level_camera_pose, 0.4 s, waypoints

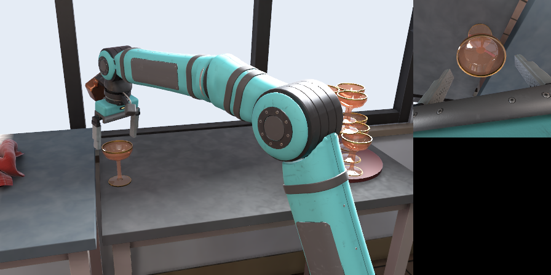R -249 464 1079, -13 98 12, -69 0 -73, 110. Camera 600, 1 39 92, 100 -1 0
R438616520487598512431500427110

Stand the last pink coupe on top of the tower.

R438623520488599512431500427109
